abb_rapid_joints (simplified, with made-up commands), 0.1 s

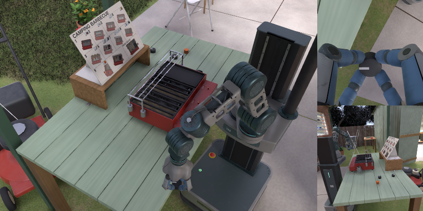R joints -32 50 20 105 -1 55 -98, 563 -30 169, 0 1 -100, 16 99 1, 30, tips 0 -25 156, 25 0 157, 0 24 157, -24 0 157. Torso joints 583. Base. Camera 1026 269 1167, -53 -44 -72, -63 78 -1
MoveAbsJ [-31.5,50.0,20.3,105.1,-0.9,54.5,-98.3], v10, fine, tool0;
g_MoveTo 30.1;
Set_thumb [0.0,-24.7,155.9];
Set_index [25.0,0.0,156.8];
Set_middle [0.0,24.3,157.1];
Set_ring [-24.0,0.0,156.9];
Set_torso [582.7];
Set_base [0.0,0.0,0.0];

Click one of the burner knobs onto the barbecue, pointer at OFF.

MoveAbsJ [-31.5,49.9,20.6,104.8,-0.9,54.6,-98.2], v400, fine, tool0;
g_MoveTo 15.4;
Set_thumb [0.0,4.3,139.0];
Set_index [-21.0,1.0,120.8];
Set_middle [-1.0,-22.6,120.1];
Set_ring [22.0,1.0,120.8];
Set_base [-53.1,-1.0,2.5];
